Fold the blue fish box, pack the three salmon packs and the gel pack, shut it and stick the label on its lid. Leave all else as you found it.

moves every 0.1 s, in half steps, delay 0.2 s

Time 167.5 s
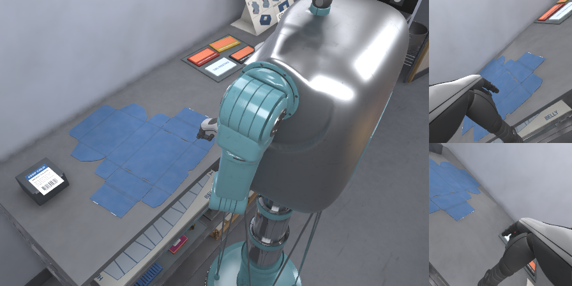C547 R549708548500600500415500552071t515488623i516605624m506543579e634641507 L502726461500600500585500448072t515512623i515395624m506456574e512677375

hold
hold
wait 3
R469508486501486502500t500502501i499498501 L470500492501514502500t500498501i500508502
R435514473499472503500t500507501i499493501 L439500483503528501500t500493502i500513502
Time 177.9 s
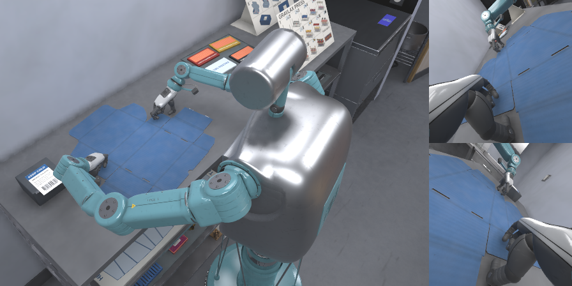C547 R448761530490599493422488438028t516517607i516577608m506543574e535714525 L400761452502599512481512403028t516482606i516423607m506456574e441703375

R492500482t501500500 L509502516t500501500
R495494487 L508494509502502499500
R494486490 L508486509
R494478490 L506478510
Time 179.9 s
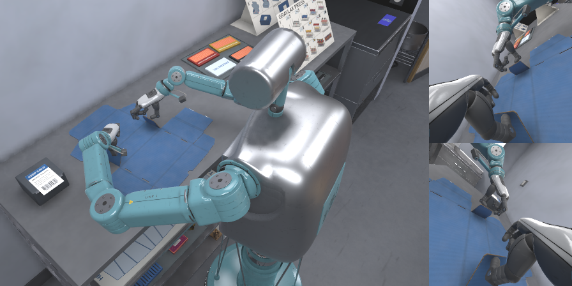C547 R433745508473596488414470459028t517518606i516577608m506543574e534719521 L413745476499596529502529404028t518482606i516423607m506456574e439699374

R492526486495514515500 L505528513514488501500
R493524488 L507524512510492501500
R492522491499504503500 L509520511
R493516492 L506516510t500499499
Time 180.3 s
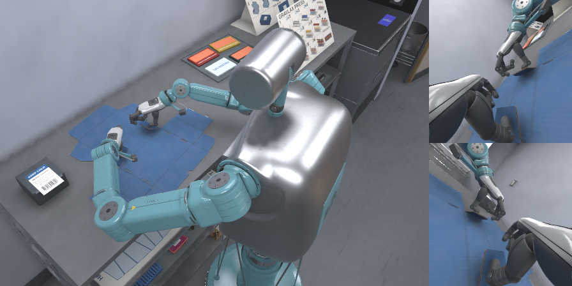C547 R430751505462591487414460470029t516516607i516577608m506543574e539726516 L415751480495592540513540409030t516484607i516423607m506456574e441705372

R498506497500500500500 L503506505
R508466509501494497500t500500499 L493466488496506500500
R519428528503488494500 L482426469490512499500
R530420547505482488500 L472420452486518499500
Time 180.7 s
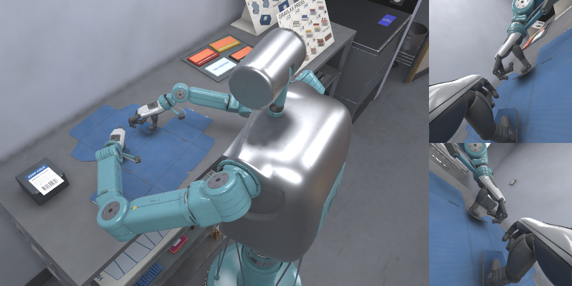C547 R430753504461591487413459471029t516516607i516577608m506543574e539728514 L416754481494591540513541410029t516483607i516423607m506456574e442707373

R541436557507478484500t500501500 L466436439483522498500
R555466565509476483500 L468466421483522498500
R570492563509476483500 L477490409481522499500e494476462
R584510541507480484500 L501510407482522501500e500484449
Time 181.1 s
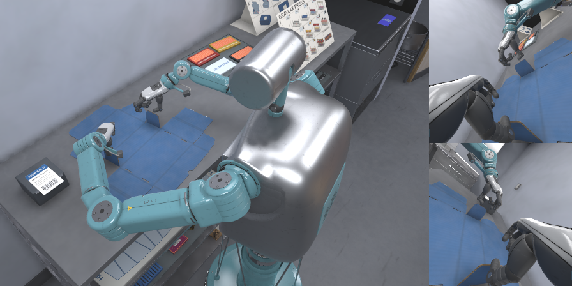C547 R437738514472595486415469457028t516517607i516577608m506543574e538719523 L410738469499595531500531405028t516483606i516423607m506456574e439698368

R591518514506482487500 L529518411487520501500e506492439
R596526490507484489500e575510525 L552528419488516500500
R595530477507486491500 L565530425491512501500
R593534464503492494500 L573532434493508500500
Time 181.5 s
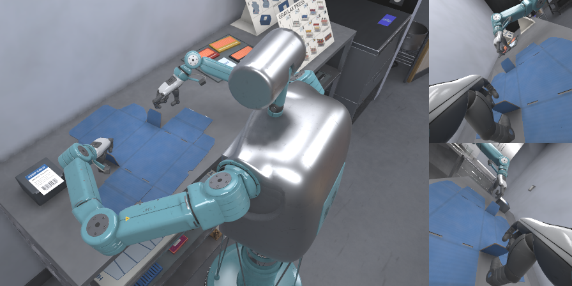C547 R456740522483598489420480443028t516517607i516577608m506543574e547716531 L412740449502598519485520403028t516483606i516423607m506456574e439695357

R588536456501496495500 L578534443493504500500
R585536450 L582536447
R584536449501498497500 L584536449497502499500
R580534451501500497500 L580534451497500499500
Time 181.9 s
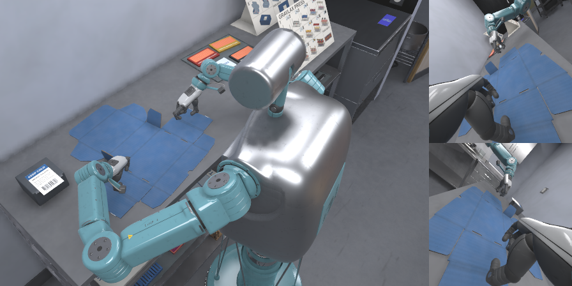C547 R474747515488599491423485439028t516517607i516577608m506543574e566719534 L426746437502599514480515403028t516483606i516423607m506456574e444695341

R570534457501500497500 L570534457497500499500
R547538473 L548536472e515494475
R524540486 L524540486
R509536495 L507536496
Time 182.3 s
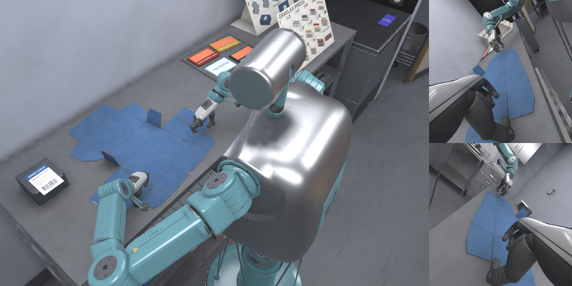C547 R492755504489599492423487438028t516517607i516577608m506543574e583720533 L444755425502599512480513403028t516483606i516423607m506456574e450694329

R502528499 L502528499
R500516500 L500514500498500501500
Rt500499500
Lt501501500
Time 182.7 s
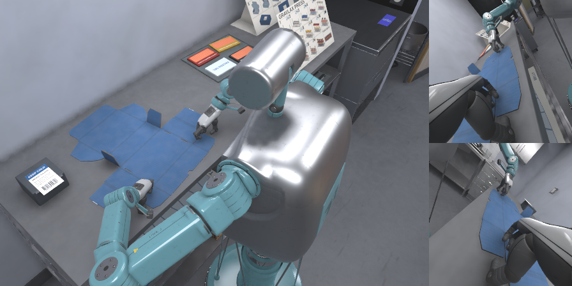C547 R494761503489599492423487438028t516518607i516577608m506543574e587722531 L446761424502599512480513403028t516483606i516423607m506456574e451695329

hold
R499506498
R496504489 L503504505
R491504480 L505502513502502499500
R490504478 L506502515
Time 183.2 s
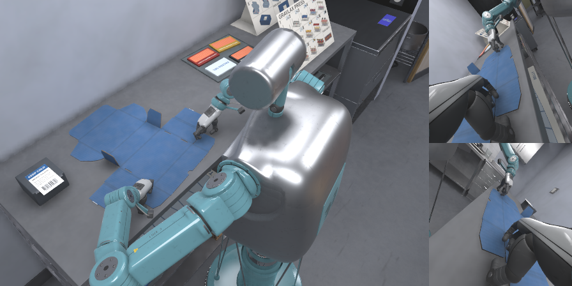C547 R494761503490599492423487438028t516518606i516577608m506543574e587722531 L446761424502599512480512403028t516483606i516423607m506456574e451695329

R491502484500502500500t501499500 L505500513
R493496488 L506494510
R494488490t502501500 L505486509
R496478489 L505478509
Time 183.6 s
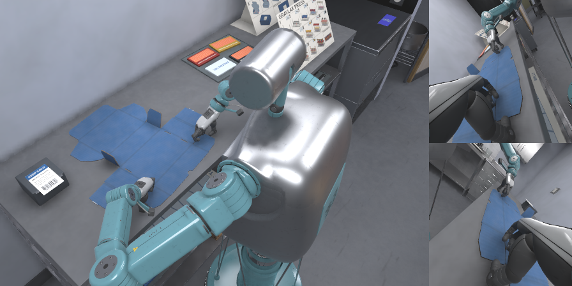C547 R493761500490599493422488438030t515515607i516577608m506543574e585723530 L447761426502599512479512403030t516484607i516423607m506456574e450696330

R496472489t503503499 L508472509t501497499
R492468486t503504498 L510468513
R490466483 L511466519t502496498
R486464476t503505497 L514464524t503495498
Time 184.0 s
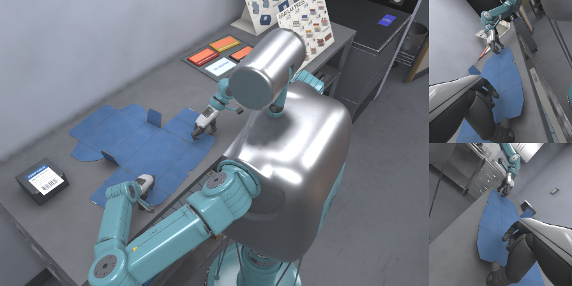C547 R492758499490599493422488438032t515514608i516577608m506543574e584723531 L448757427502599512479512403031t515486608i516423607m506456574e450695330

R483466471t503506497 L517464529502498499500
R479468464497506502500 L521468536503494498500t503494498
R474474460495512503500t503505498 L523474542505488497500
R470484457491514505500 L525482546508486498500t503495498
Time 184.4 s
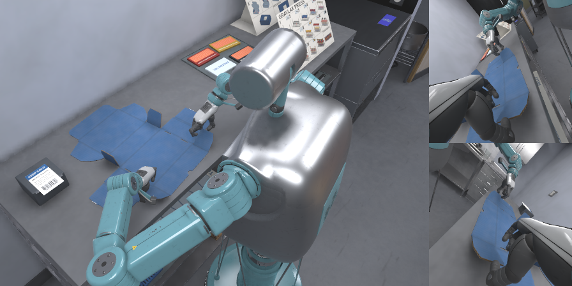C547 R491749496490599494422488438030t515515607i516577608m506543574e579722532 L449749430502599512479512403030t515485607i516423607m506456574e449693331

R470490457492514507500 L525490546510486497500
R471496459493516511500t501499500 L524498544512484497500t501500500
R471502459492516514500t501497501 L521502543515484498500t500502501
R474510464492516514500 L521510539516484500500t499503501
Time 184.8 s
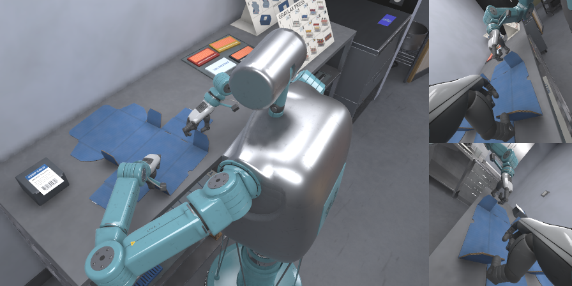C547 R485743488486599491418484446024t517521605i516577608m506543574e573725530 L454743438502599516488516402024t518479605i516423607m506456574e447695336

R477518469491518517500t500496501 L516518535519482501500t499504501
R481524476490520518500t499496501 L512524528522480501500t499504501
R488528484492518518500 L508528518522482501500t499503501
R490530487494516517500t498497501 L507528512517484502500t499502501e528544493
